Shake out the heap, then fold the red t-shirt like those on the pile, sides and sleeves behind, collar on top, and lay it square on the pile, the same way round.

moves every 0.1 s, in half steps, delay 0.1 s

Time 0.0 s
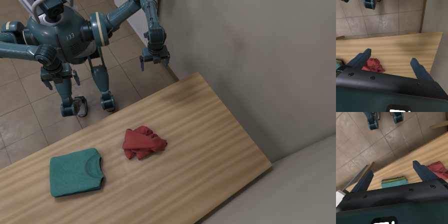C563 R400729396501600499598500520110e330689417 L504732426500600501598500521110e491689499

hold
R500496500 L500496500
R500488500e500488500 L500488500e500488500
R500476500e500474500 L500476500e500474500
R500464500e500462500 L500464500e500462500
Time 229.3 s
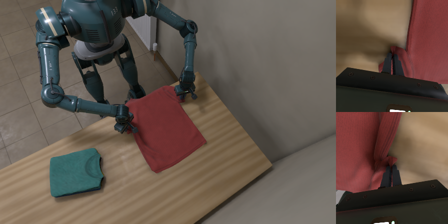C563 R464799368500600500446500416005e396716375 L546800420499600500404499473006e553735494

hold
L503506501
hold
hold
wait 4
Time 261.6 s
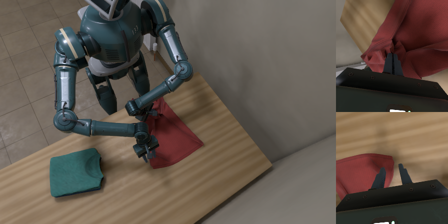C563 R497778321518593467413500450036e414716346 L504791393550581529457553427003e537716409

L496500497
hold
L499500498502500499500
hold
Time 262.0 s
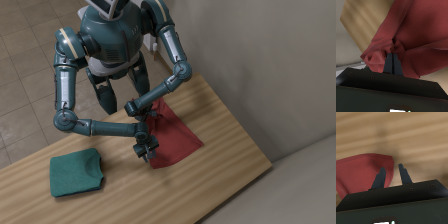C563 R497778321518593467413500450036e414716346 L503792392550581530457553427003e536716409

hold
hold
L500500500500500500521
hold
hold
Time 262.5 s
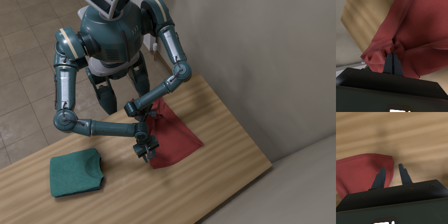C563 R497778321518593467413500450036e414716346 L503792392551581530457554427005e536716409

hold
hold
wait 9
L497500499499500498506
L490496494497498499500
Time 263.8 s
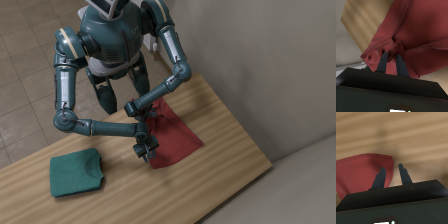C563 R497778321518593467413500450036e414716346 L503791392551581530457554427024e536716409

L485492490
L483486487494494501500e488478491
L481480487490492503500e492466491
L486470496485486506500e510466497
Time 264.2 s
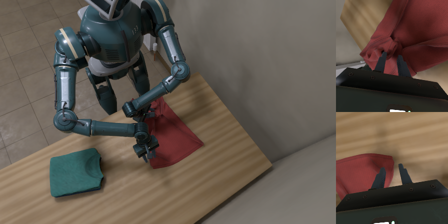C563 R497778321518593467413500450036e414716346 L500790390550582529459552425030e533715407

L493462504483480510500
L498460508479478512500
L500462512479478512500
L502472515481478511500
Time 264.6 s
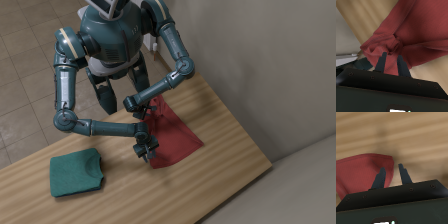C563 R497778321518593467413500450036e414716346 L498782391541588524467539414030e539708409

L504480519483476510500
L509486525484474512500
L517488530485472511500
L523490533485474511500
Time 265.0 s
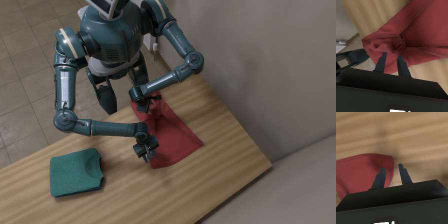C563 R497778321518593467413500450036e414716346 L499777395529594517480524405030e550704414

L524492535485474511500
L525494536485474511500
L525496536485474511500
L521498534486472512500
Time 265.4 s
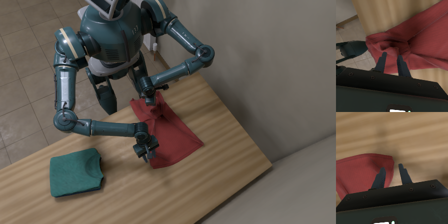C563 R497778321518593467413500450036e414716346 L504776402518598511498512401030e562704423

L518502531488472511500
L516506528492474509500e538530555
L510510526493478508500e529584564
L512512525493478508500e520620580
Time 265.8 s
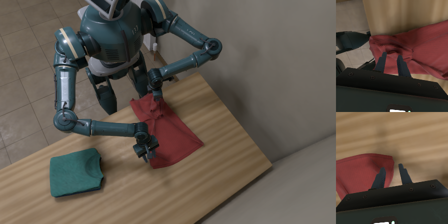C563 R497778321518593467413500450036e414716346 L508776409508600505518503402030e572706435

L515514523495478507500e506620584
L515514522496480505500e497592573
L509512516496484505500e495558553
L505508509497490502500e496536534
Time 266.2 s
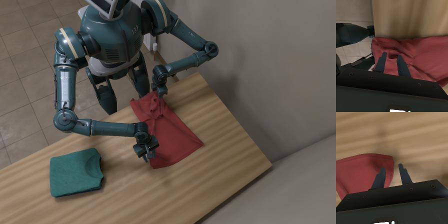C563 R498778321518593467413500450036e414716346 L511778414502600501534500406030e574730452

hold
hold
L500500500500500500500
hold
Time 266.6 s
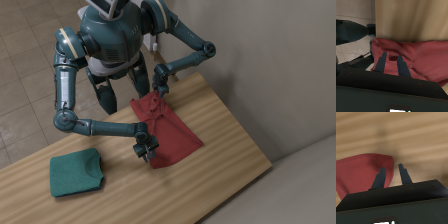C563 R497778321518593467413500450036e414716346 L512779415501600500538499407030e574734456

L501500497500502500500
L502502492500504500500
L503506485501508502500
L506512478501512502500
L506516474500514500500
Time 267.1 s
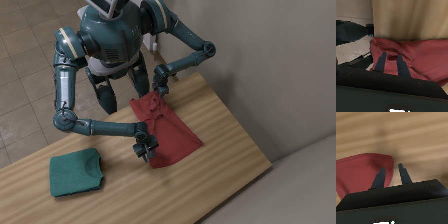C563 R497778321518593467413500450036e414716346 L512780413500600500535500406030e574734456

L506520474500518500500
L502524476500518500500
L502528478500516500500
L500528484500514500500
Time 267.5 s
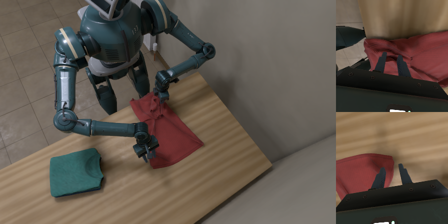C563 R497778321518593467413500450036e414716346 L513784408500600500523500403030e573734454

L499528489500512500500
L498526492498510501500
L497520495498506501500
L496514497500504500500
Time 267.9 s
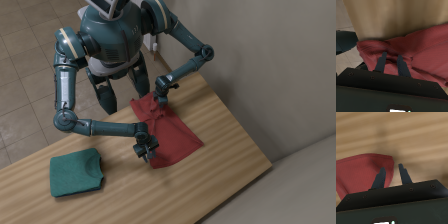C563 R497778321518593467413500450036e414716346 L513790405500600500514500401030e571736453

L492506498
L487502498
L482502496
L476502495
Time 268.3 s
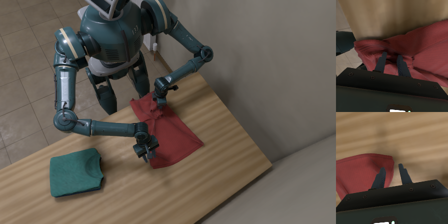C563 R497778321518593467413500450036e414716346 L511792404500600500512500401030e570737452

L474502494
L471502493
L469502494
L469502494
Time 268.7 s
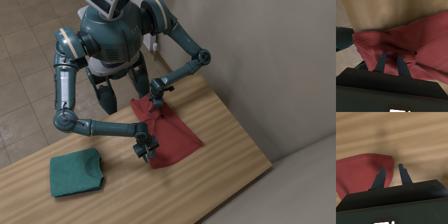C563 R497778321518593467413500450036e414716346 L506792403500600500512500401030e567739448

L468504493
L468504493
L468502495
L468502495e479504475
